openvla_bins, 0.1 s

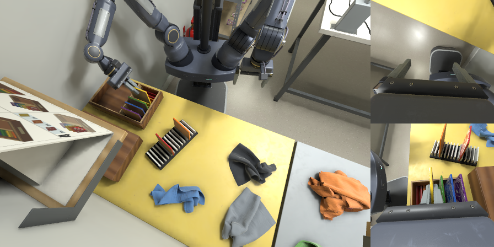R -222 -152 805, 64 56 52, -42 83 -37, 7. L 279 -179 762, 4 42 91, -99 -12 10, 110. Base. Camera 801, -4 -42 -91

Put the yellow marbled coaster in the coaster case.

128 128 130 128 128 128 10 128 128 128 128 128 128 255 128 128 128
